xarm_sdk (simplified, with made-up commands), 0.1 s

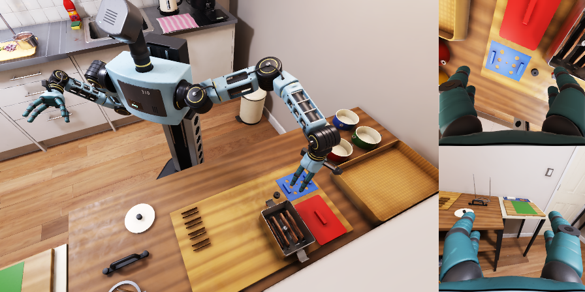R 305 -352 1092, 86 50 -14, 52 -83 19, 112, tips 19 -66 131, 19 66 131, -19 66 131, -19 -66 131. L 141 706 1005, -9 10 -99, 90 -42 -12, 112, tips 19 72 127, 19 -72 128, -19 -72 128, -19 72 128. Base. Camera 646 543 1706, -57 -22 -79, -36 93 -1
right.set_servo_cartesian([305.4, -351.8, 1091.6, 125.0, -76.3, 85.9])
right.set_gripper_position(850)
right.move_thumb(18.6, -65.8, 131.2)
right.move_index(18.6, 65.7, 131.2)
right.move_middle(-18.6, 65.7, 131.2)
right.move_ring(-18.6, -65.7, 131.2)
left.set_servo_cartesian([140.9, 705.9, 1005.1, -172.8, -3.1, 64.8])
left.set_gripper_position(850)
left.move_thumb(18.7, 72.2, 127.5)
left.move_index(18.6, -72.2, 127.9)
left.move_middle(-18.6, -72.0, 127.7)
left.move_ring(-18.6, 71.7, 128.1)
base.move(0.0, 0.0, 0.0)

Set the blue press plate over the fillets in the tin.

right.set_servo_cartesian([305.3, -351.8, 1091.7, 125.3, -76.3, 85.7])
left.set_servo_cartesian([103.6, 705.5, 984.4, -178.3, -0.3, 48.9])
left.move_thumb(18.7, 72.0, 127.3)
left.move_index(18.6, -71.9, 127.5)
left.move_middle(-18.6, -71.3, 128.4)
left.move_ring(-18.6, 71.3, 128.1)
base.move(-0.1, 0.0, 0.0)
